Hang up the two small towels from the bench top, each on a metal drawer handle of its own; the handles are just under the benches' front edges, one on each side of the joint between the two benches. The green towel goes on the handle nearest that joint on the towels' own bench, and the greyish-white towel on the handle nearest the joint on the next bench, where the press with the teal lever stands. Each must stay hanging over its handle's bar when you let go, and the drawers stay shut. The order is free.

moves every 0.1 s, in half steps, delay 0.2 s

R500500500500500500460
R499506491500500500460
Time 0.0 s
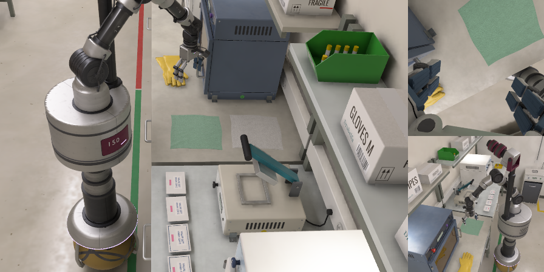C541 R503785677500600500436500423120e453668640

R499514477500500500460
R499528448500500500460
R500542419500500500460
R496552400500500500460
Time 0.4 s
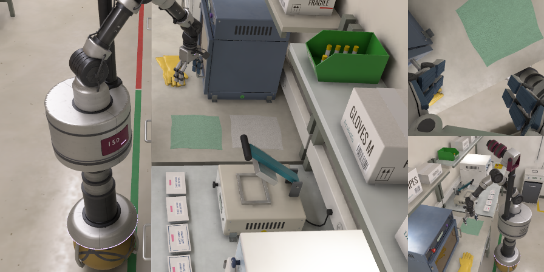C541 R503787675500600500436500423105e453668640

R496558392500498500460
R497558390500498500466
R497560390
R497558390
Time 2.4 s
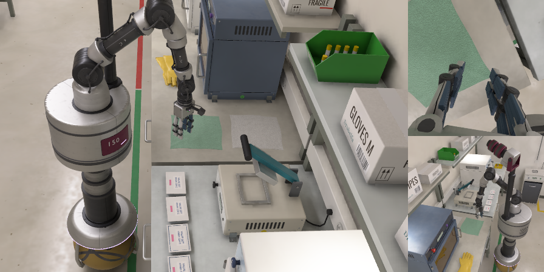C541 R500821619500600500437500423048e474678615

R483562511500504500500
R488552508
R495540503
R498528501
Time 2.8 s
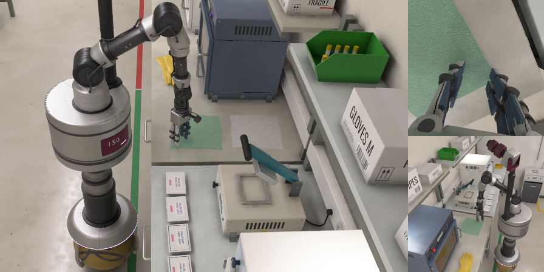C541 R497833621500600500434500424048e481687618

R500522500
hold
hold
R498512501500500500490
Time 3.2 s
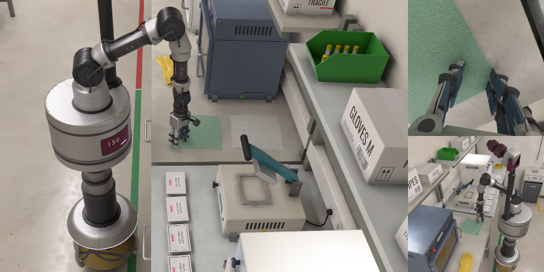C541 R497837621500600500434500425049e484692619

R498510501500500500490
R498506501500500500490
R501506502500500500490
R500506500500500500490
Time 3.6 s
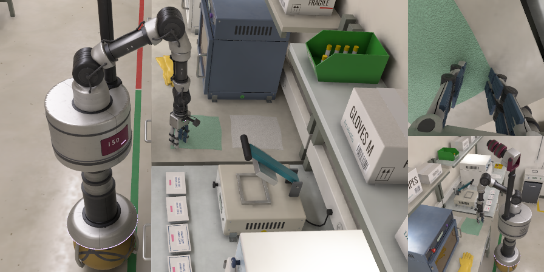C541 R497837621500600500434500425041e484692619

R500506500500500500490
R500506500500500500490
R500506500500500500490
R498506501500500500490
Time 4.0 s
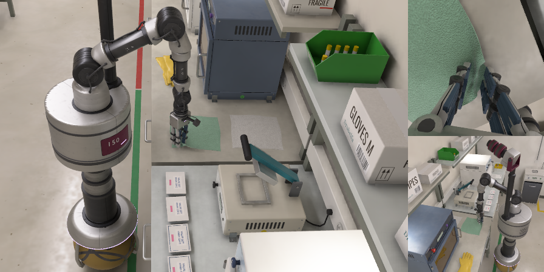C541 R497837621500600500434500425025e484692619

R498504501500500500491
R498504501500500500493
hold
hold
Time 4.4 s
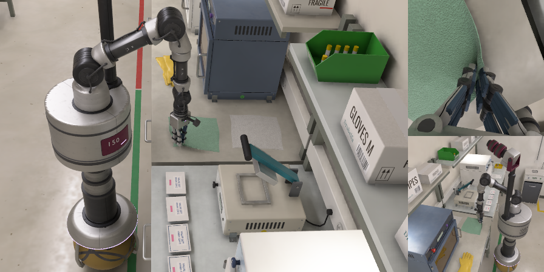C541 R497837622500600500434500425006e484692619

R498496501500504500500
R498488501500508500500
R495474503499516503490
R494458506497524507500
R494444509496532508500
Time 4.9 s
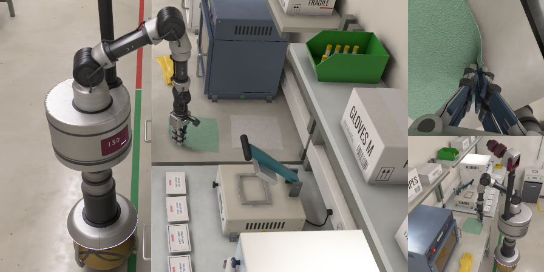C541 R497837622500600500432500426004e483691620

R495436510496538508500
R492434510496540508500
R490434511497542509500
R490434511497540509500
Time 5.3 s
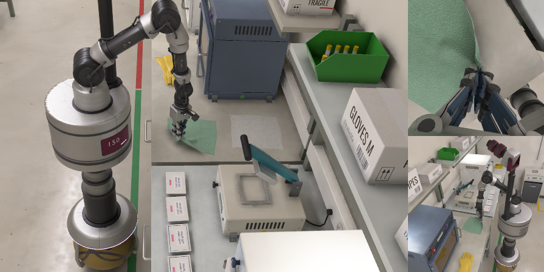C541 R496827623496600498420495440002e478683620

R490434511497540509500
R490430514495540510500
R486426519494538513500
R476416530493534519500
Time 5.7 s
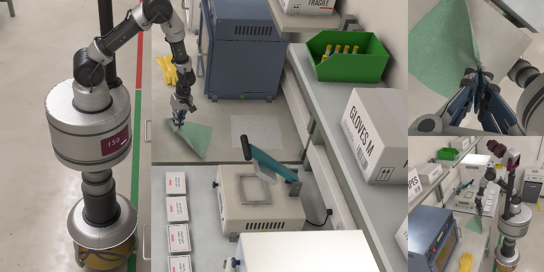C541 R494814625490599498407489464002e470674620

R466410539493528526500
R456406553495522532500
R451408561495514537500
R446410567496506541500
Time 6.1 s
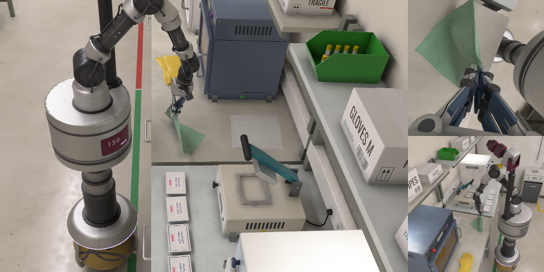C541 R490799630478598497403478486002e461667621

R445414565497502543500
R443412566497500543500
R441416567499500542500
R438428569499500542500
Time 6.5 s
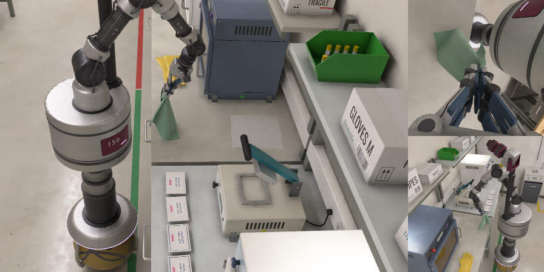C541 R480781642455589496411455494002e456664625

R432444568497500540500
R429470563498500537500
R427490560499500532500
R428508554500500529500
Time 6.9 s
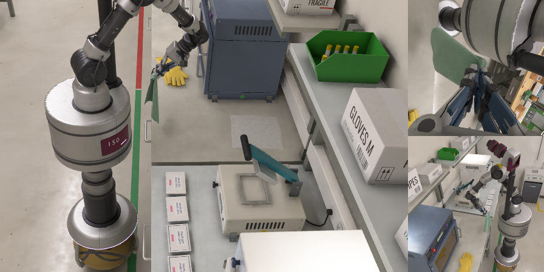C541 R469767655434575494425434495002e455665630

R434520548500500522500
R445538541
R462550530501500502500
R489556517502500489500
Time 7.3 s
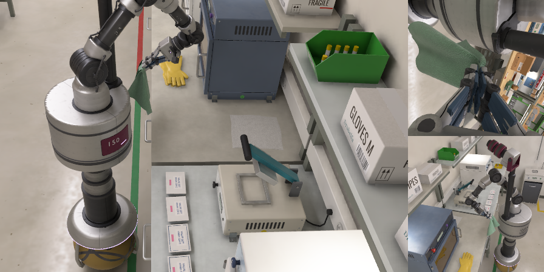C541 R455767665422562493439421496002e457669638

R514556507503500479500
R535544503502500475500
R545530504502500475500
R545516504501500480500
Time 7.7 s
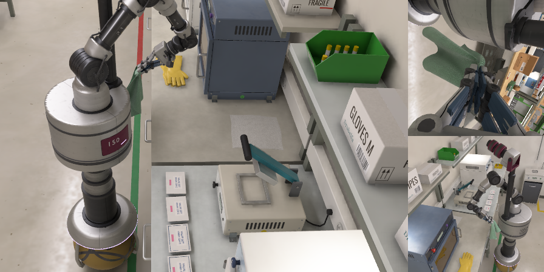C541 R452776669424565494435424495002e458672642

R535508503502500484500
R520504501
hold
hold
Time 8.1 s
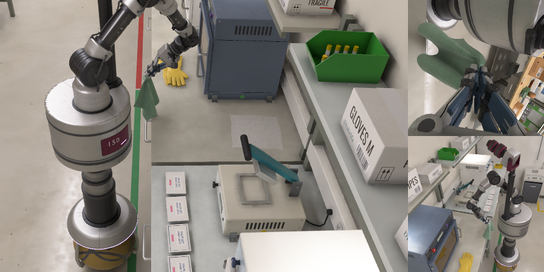C541 R460781670433574495426433494002e458672642

hold
R500500500
hold
hold
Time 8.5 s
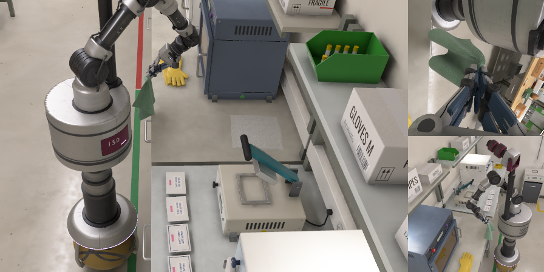C541 R461781670435576495425434494002e458671641

hold
hold
hold
hold
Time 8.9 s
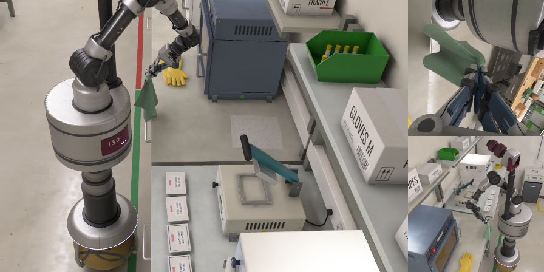C541 R461781670435576495425434494002e458672641

hold
hold
hold
hold
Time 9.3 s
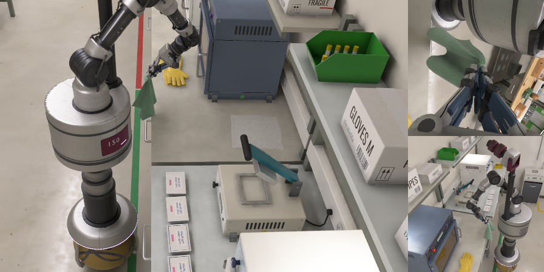C541 R461781670435575495425434494002e458672641

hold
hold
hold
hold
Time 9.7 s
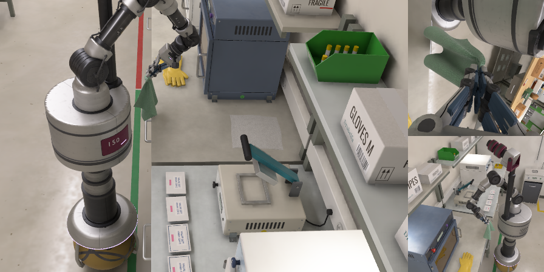C541 R461781670435575495425434494002e458672641

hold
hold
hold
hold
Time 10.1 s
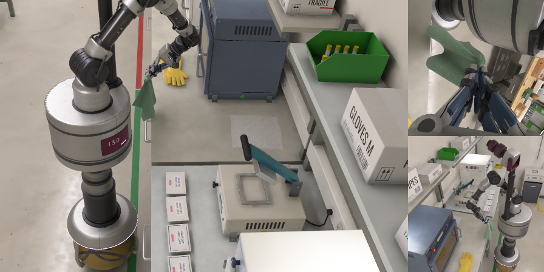C541 R461781670435575495425434494002e458672641

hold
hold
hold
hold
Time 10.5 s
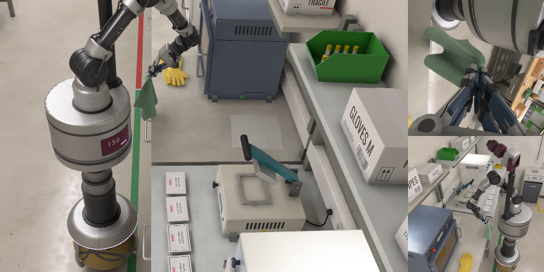C541 R461781670435575495425434494002e458672641

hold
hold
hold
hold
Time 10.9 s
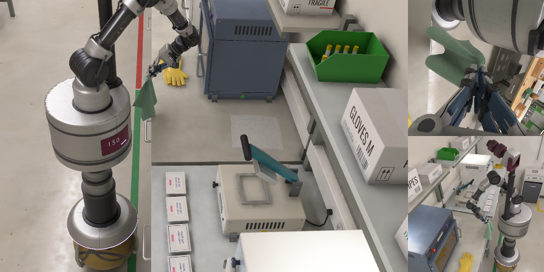C541 R461781670435575495425434494002e458672641

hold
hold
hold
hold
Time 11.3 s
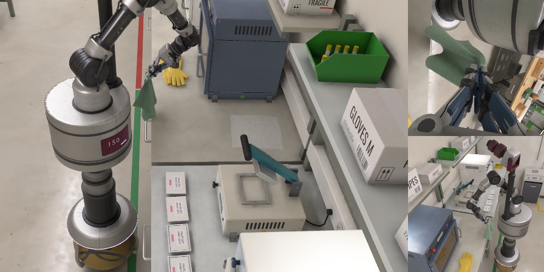C541 R461781670435575495425434494002e458672641

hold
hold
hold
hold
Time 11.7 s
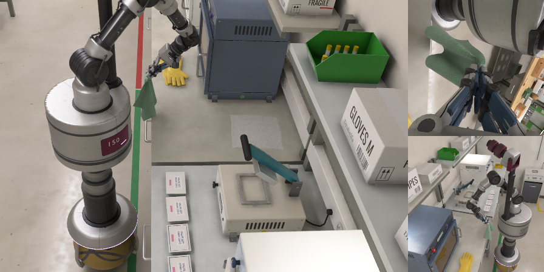C541 R461781670435575495425434494002e458672641

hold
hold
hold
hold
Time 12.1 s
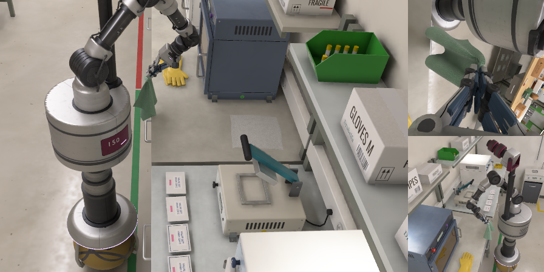C541 R461781670435575495425434494002e458672641

R513506501500500493500
R527512501501500487500
R543518500501500480500
R548522500502500477500
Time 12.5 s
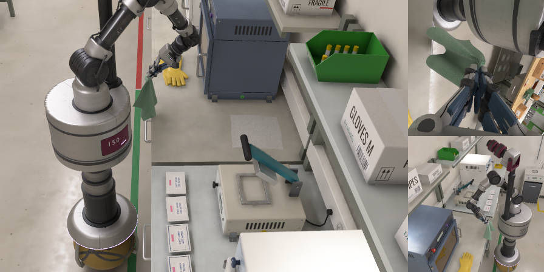C541 R462782670436577495423436494002e458671641

R538536499502500475500
R522550500502500475500
R507562500502500475500
R501566502502500477500
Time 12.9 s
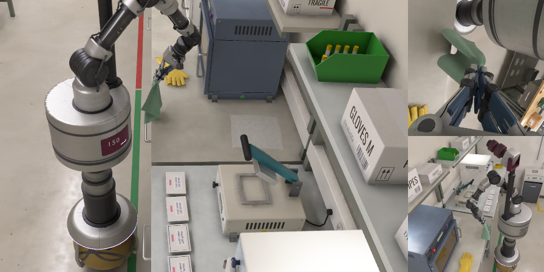C541 R470787670448585496415448493002e458671641

R497564499503500479500
R496564498502500482500
R494562499503502483500
R493560500503502486500
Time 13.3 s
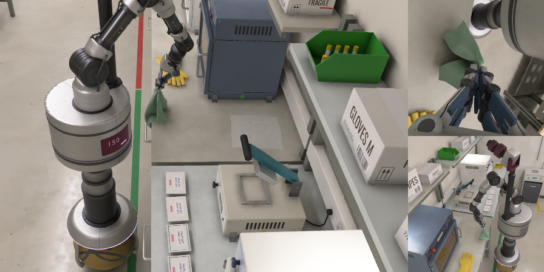C541 R470799670461592497408461492002e458673643

R493558500505502490500
R492558498506500491500
R491556497507500493500
R488554496506500494500
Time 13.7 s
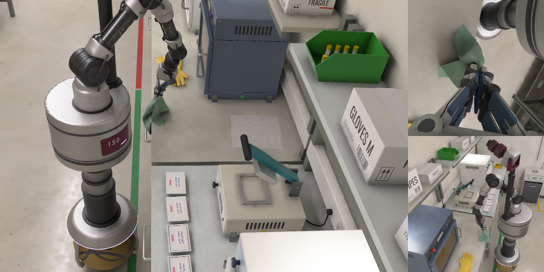C541 R469811670468595500405468493002e459676647

R486548497507502496500
R482542498
R480538499506502498500
R479534497507500500500
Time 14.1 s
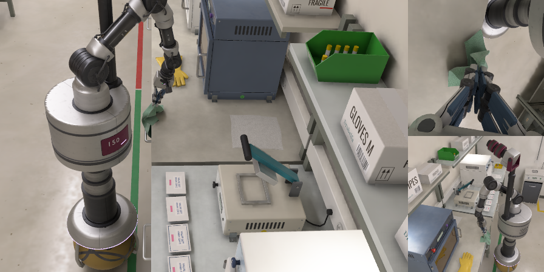C541 R466821669472596504404472492002e462681650

R479534497507500500500
R479534497507500500500
R476534496
R476532496506502501500
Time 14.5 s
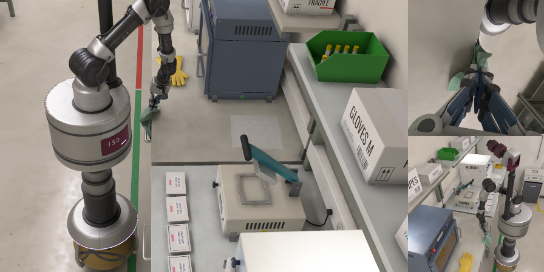C541 R462828669472596508404473491002e465686652

R479534497506502501500
R482534498507502500500
R484538498506500498500
R487538499505500497500
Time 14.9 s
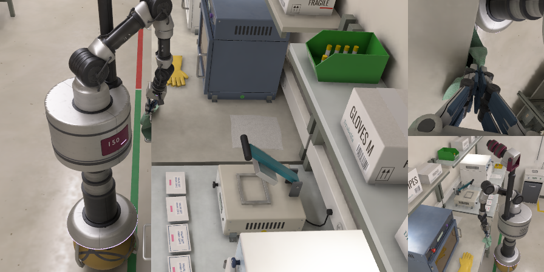C541 R458834668471595511404472491002e467691654

R487538499505500497500
R489536498505500497500
R489538498506502498500
R489538498506502498500
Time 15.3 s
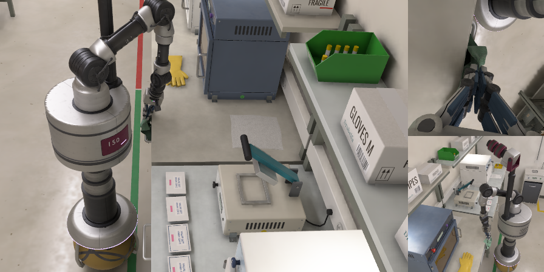C541 R455841668473595515404474490002e470697657

R490536499
R491528501503500498500
R494516502
R497508499502500499500
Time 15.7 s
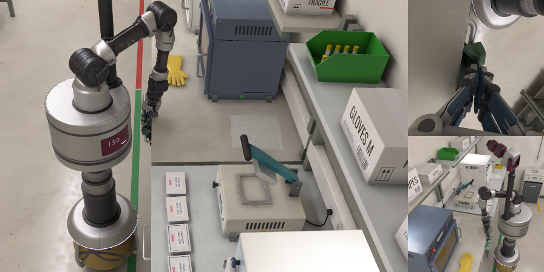C541 R453848668474595518404475490002e472705658

hold
hold
hold
hold
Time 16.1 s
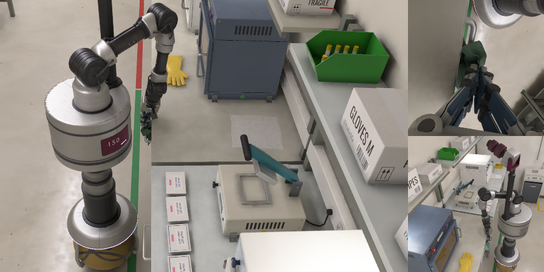C541 R453850668474595519403476490002e473707659

hold
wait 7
R487510499504500499500
R475522498506500498500
R461536495511502498500
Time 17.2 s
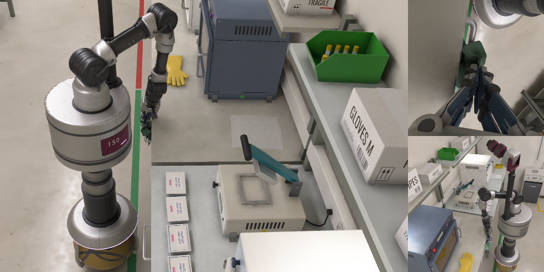C541 R453850668474595519403476490002e473707659

R459542496511502498500
R460552493512502497500
R465556494509502496500
R473562496509502496500
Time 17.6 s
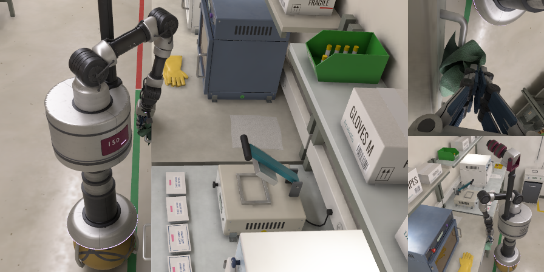C541 R446856667475594524403477490002e474715661

R482562498508502497500
R489558498508500497500
R492546498505500497500
R496528498
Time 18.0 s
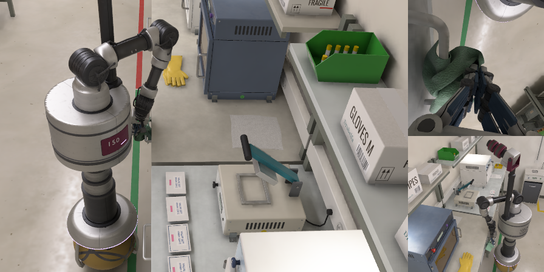C541 R441867666478593530403480489002e475729664

hold
hold
hold
hold
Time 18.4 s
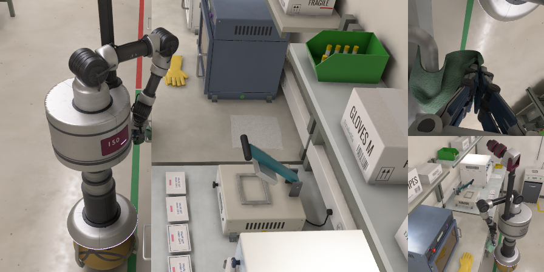C541 R440873666479592532402482489002e475737664

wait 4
R498502501e499502498
hold
hold
Re499502498
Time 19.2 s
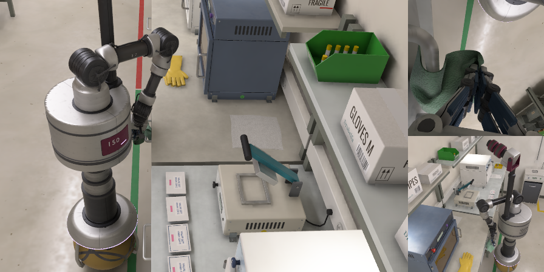C541 R440873666479592532402481489002e475737664

Re498498497
Re498498497
R500502500e498502494
Re497500495
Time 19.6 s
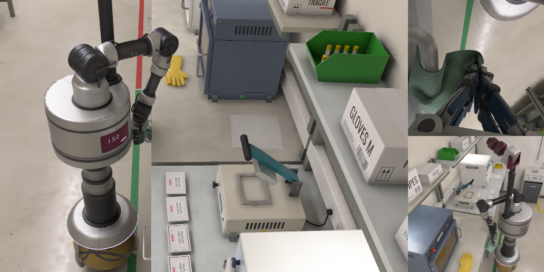C541 R440873666479592532402481489002e475737664

hold
hold
Re499500498
hold
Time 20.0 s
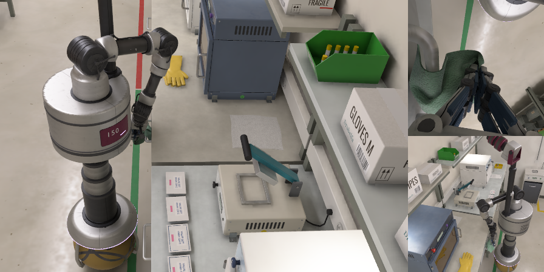C541 R440873666479592532402481489002e474737663

Re498496497
hold
hold
Re498500497
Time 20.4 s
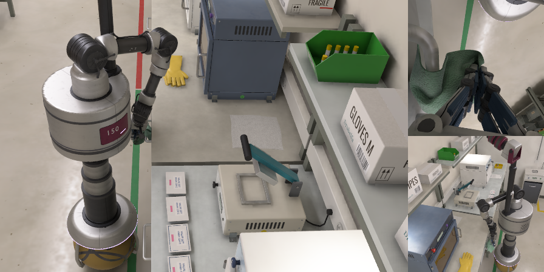C541 R440874666479592532402481489002e474737663

Re497496495
hold
R499500498e496500493
Re494496494
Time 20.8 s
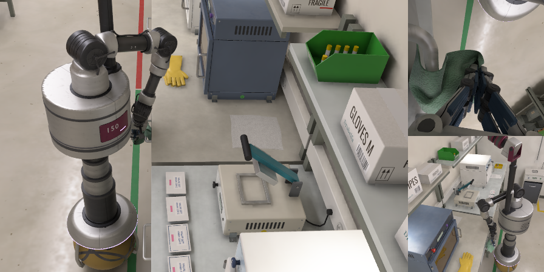C541 R440873666479592532402481489002e473736663

Re493494493
hold
R500500500
hold
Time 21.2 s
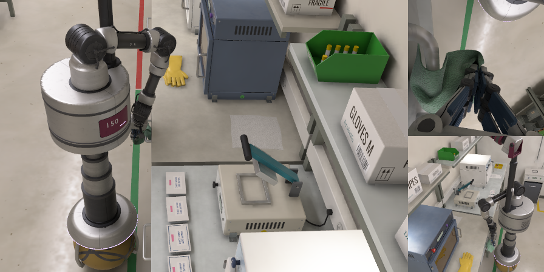C541 R440873666479592532402481489002e472735662

hold
hold
R503488501
R506476501
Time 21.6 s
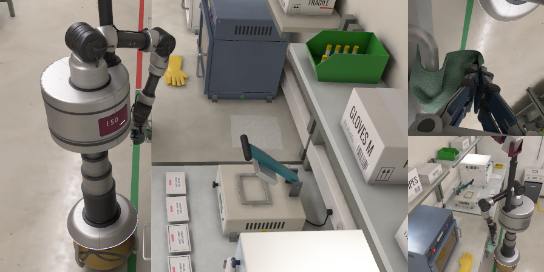C541 R440873666479592532402482489002e472736662

R512452500498500501500
R514432500495500503500
R520414501493500504500
R521404503493498504500
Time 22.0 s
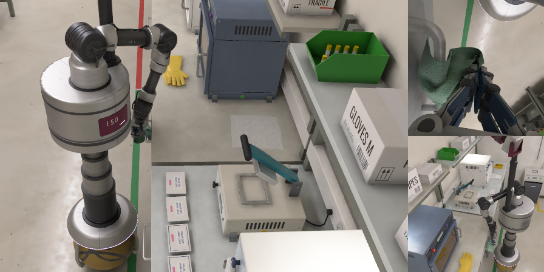C541 R441867666479593531402481489002e473731662

R524402501492498503500
R526404500492498498500
R529404500491500497500
R528406503490500495500
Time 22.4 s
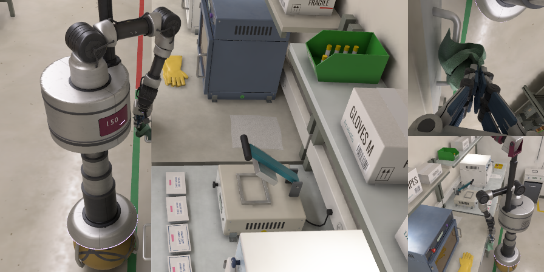C541 R445850666477593527403479489002e476713662

R533408502488500493500
R535412503490500492500
R540418503490500492500
R543422503492500491500
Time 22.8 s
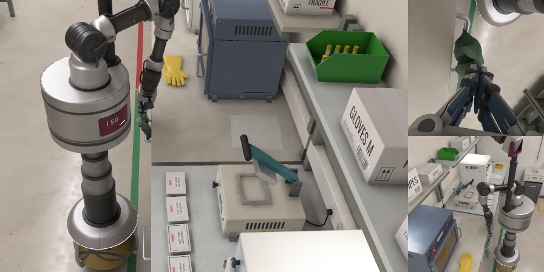C541 R451832667480596521402482491002e474691662

R545428504492500488500
R547432505492500488500
R548436504492500488500
R548440504495500489500
